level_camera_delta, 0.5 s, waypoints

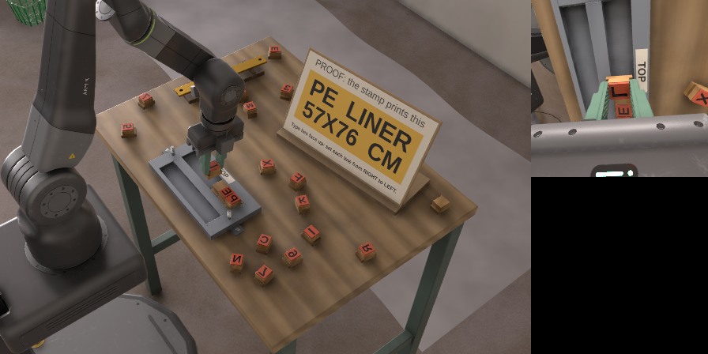R -118 1049 951, -13 99 -3, 80 12 59, 26. Base. Camera 1114, 0 75 66, 100 0 0

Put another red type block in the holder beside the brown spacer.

R501508500500500500487 B500500500
